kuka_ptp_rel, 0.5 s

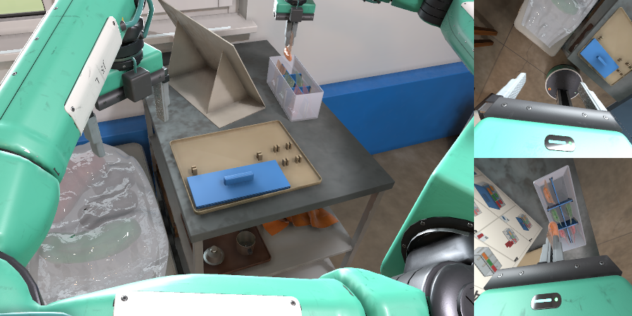R joints 100 47 -98 68 -83 92 -116, 710 -420 1018, 0 0 -100, -69 -72 0, 2. L joints 114 51 -90 104 -70 104 -125, 538 266 1159, 0 0 -100, 0 -100 0, 110. Torso joints 604. Base. Camera 127 510 1530, 46 -57 -68, -75 -66 5

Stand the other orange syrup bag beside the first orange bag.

R: PTP_REL {A1 -4.85, A2 -1.86, A3 0.43, A4 -16.89, A5 -1.16, A6 -2.87, A7 -23.79}
R: GRIP(5.5)
L: PTP_REL {A1 0.02, A2 0.05, A3 0.01, A4 0.08, A5 0.02, A6 0.00, A7 0.04}
